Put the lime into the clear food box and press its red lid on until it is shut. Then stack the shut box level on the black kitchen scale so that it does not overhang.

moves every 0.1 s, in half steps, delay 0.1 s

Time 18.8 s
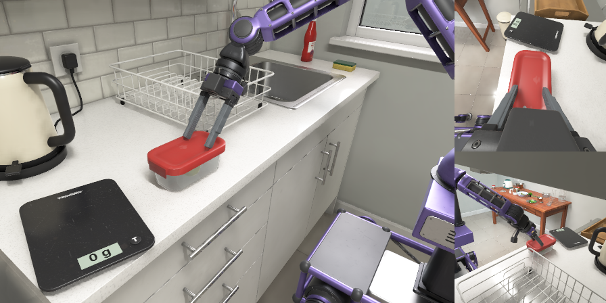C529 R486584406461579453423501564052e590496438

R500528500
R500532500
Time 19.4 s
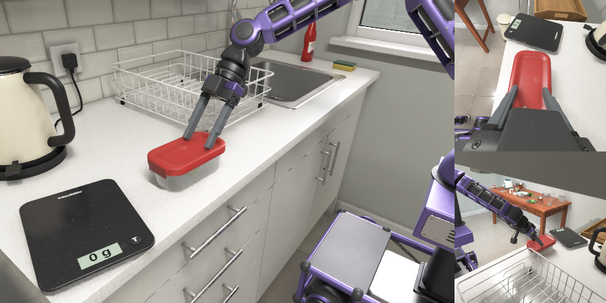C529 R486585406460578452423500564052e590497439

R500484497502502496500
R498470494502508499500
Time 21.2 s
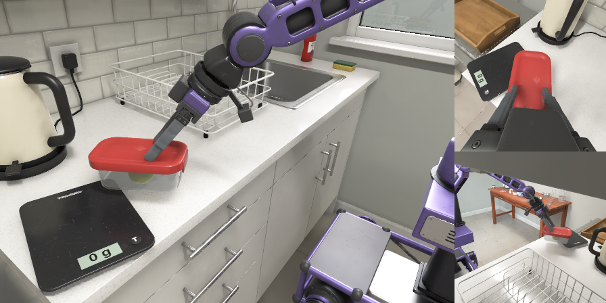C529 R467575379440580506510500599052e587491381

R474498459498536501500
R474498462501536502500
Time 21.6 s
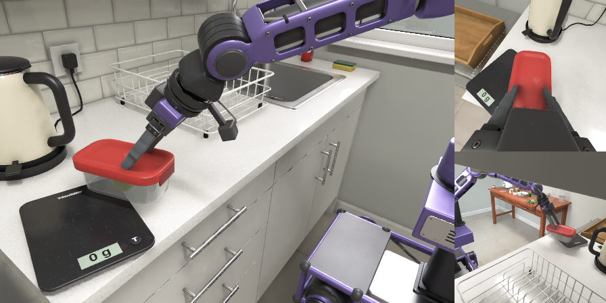C529 R461574371444580522537501593052e582502366

R481498474498520501500
R486500483500514503500
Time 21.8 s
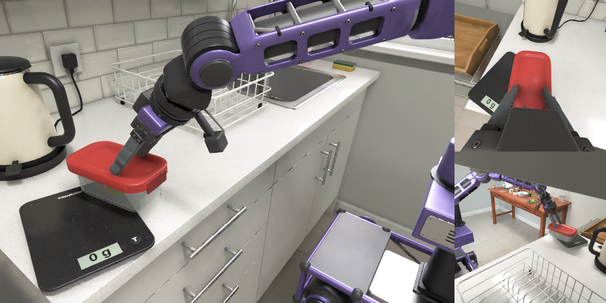C529 R459575367447580528547500588052e579508362

R494500489
R499500496500502500500
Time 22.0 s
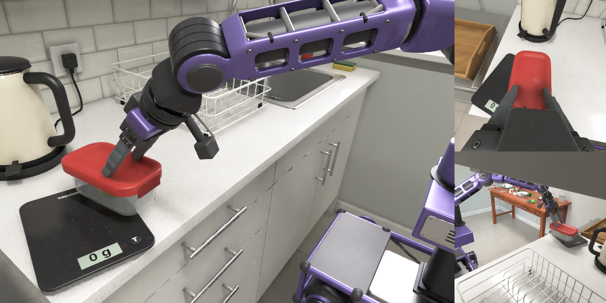C529 R457574365448580531552501585052e577512360

hold
hold
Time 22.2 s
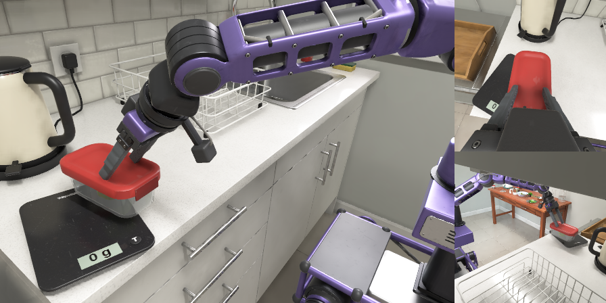C529 R457574364448580532553501585052e576513360

hold
hold
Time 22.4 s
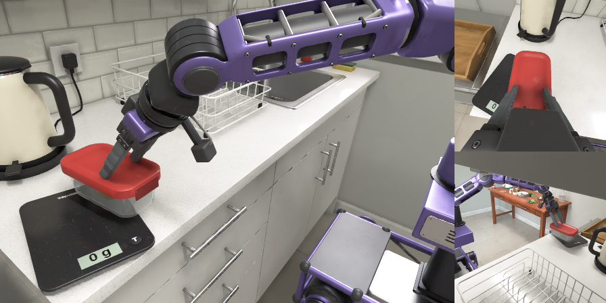C529 R457575364448580532553501585052e576513360

R485498482
R469496463
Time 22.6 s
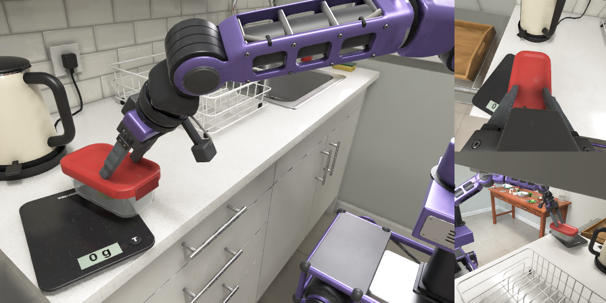C529 R457574364448580532553501585052e576513360

R460504452
R463510453
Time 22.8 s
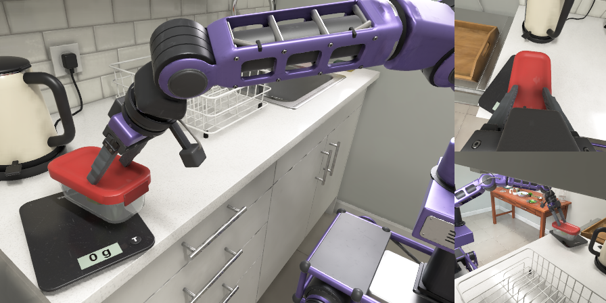C529 R453574359449580532553501585052e572518360

R472518466501498502500
R483522480
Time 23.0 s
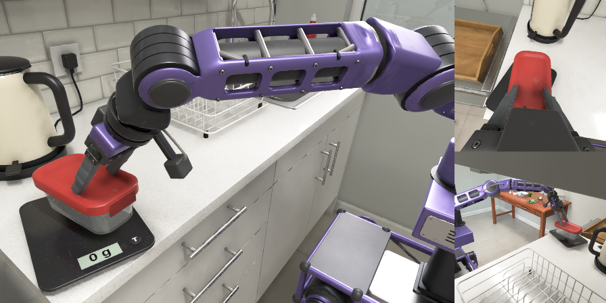C529 R449576355449580532553500585052e567528361

R491518489
R496516495
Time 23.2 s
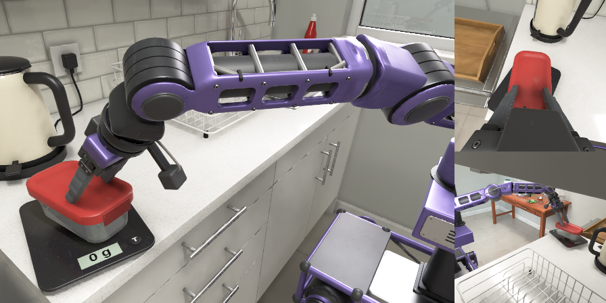C529 R448579353448579532552500585052e564534362

R499510498
R502506499
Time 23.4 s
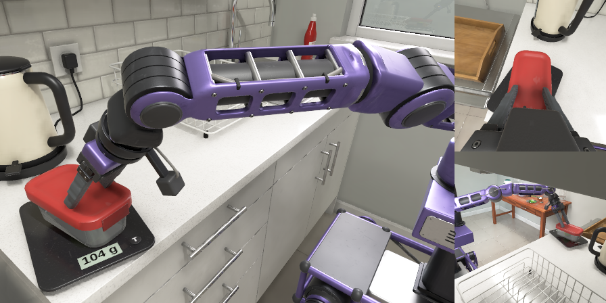C529 R447580353448579532552500585052e564535361

hold
hold
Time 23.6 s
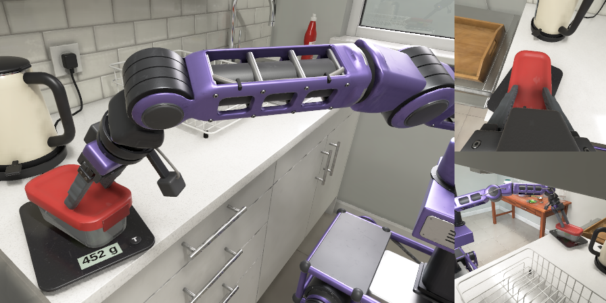C529 R448580353448579532552500585052e564535361

hold
R500506500498500501490
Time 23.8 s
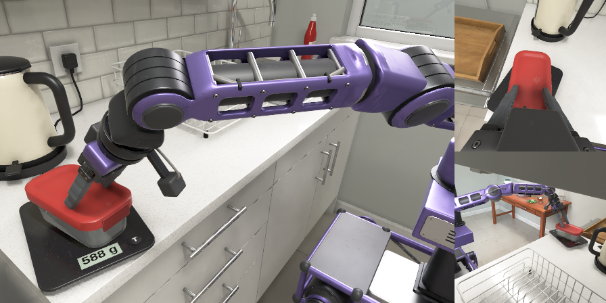C529 R448580353448579532552500585052e564534361

R500506500498500501490
hold
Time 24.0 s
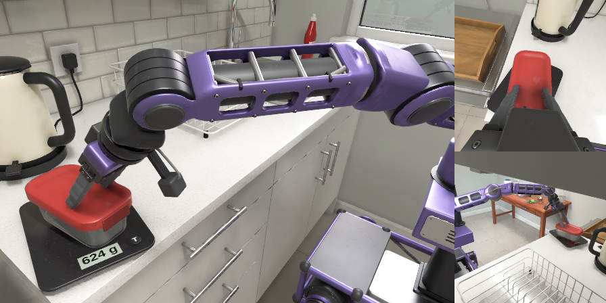C529 R448580353447579531552501585043e564534361

R499504498
hold
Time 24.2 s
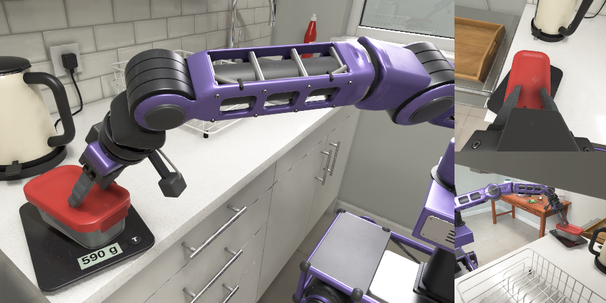C529 R448580353447579531552501585042e565533360

hold
hold
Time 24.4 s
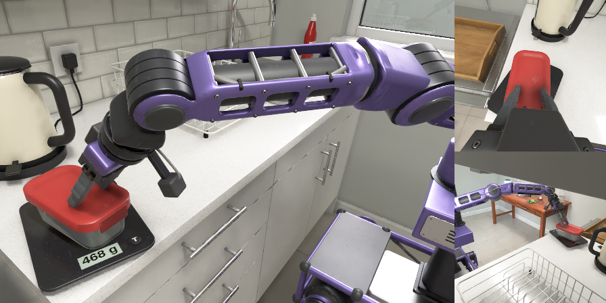C529 R447580353447579531552501585042e565533360

R500486500499500498503
R504466502499500498538
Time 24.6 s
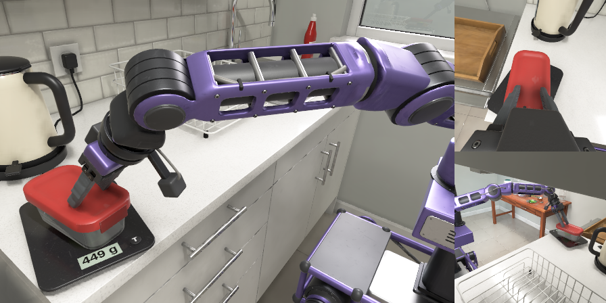C529 R448580353447579531552501585042e565533361

R518442506
R536432509
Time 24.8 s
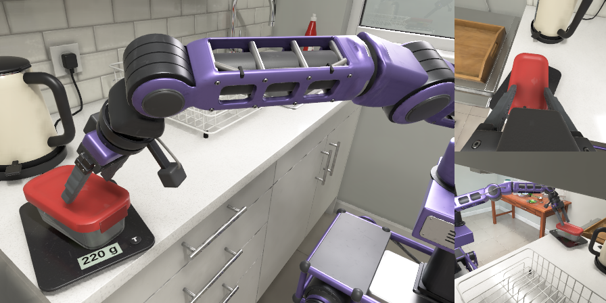C529 R448576353448579531552501585066e564533362

R546432511
R543444511
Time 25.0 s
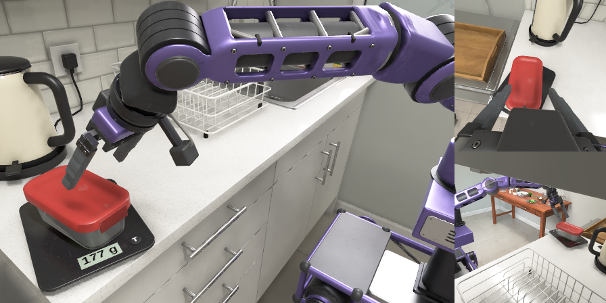C529 R453568354447579531552501585080e569524360

R536458509
R526470507e529468491
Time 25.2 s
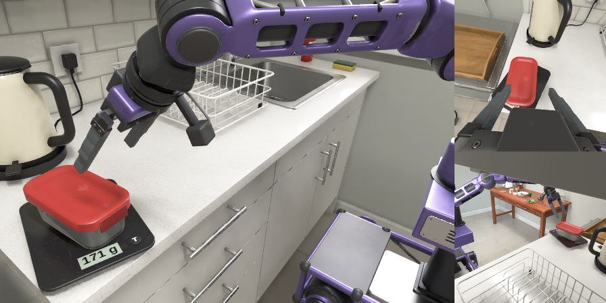C529 R457562355447579531552501585080e574516359

R514484504
hold
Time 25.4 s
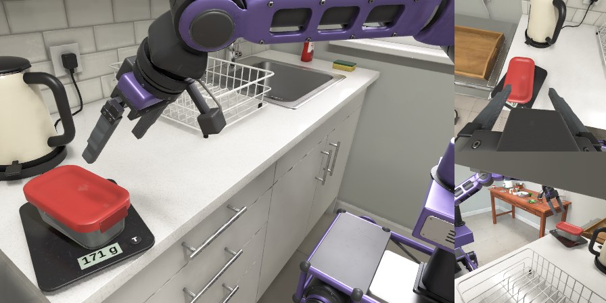C529 R460559356447579531552501585080e578512359

hold
hold
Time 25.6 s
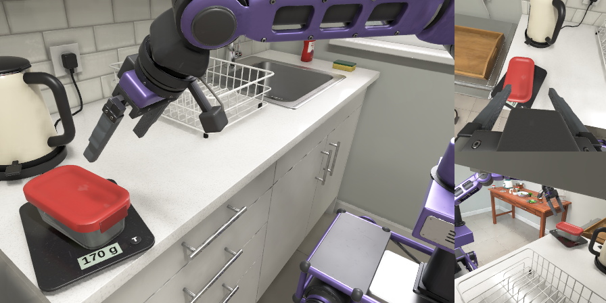C529 R460559356448579531552501585080e578511358

hold
hold
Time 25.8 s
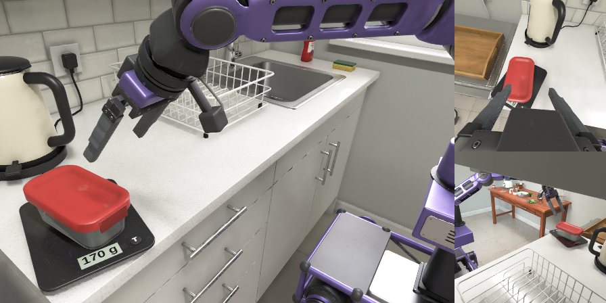C529 R460559356448579531552501585080e578511358

hold
hold
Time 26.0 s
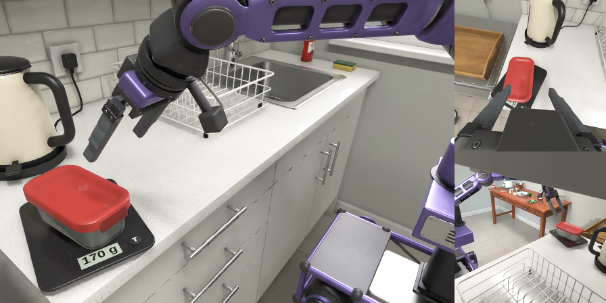C529 R460559356448579531552501585080e578511358

hold
hold
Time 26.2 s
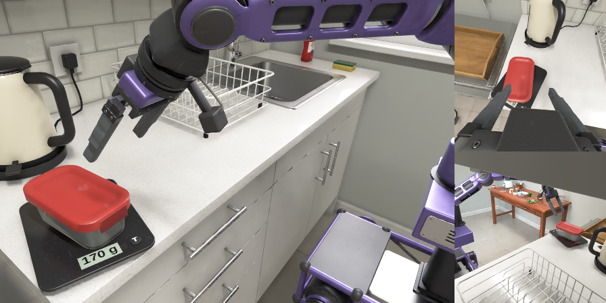C529 R460559356448579531552501585080e578511358

done
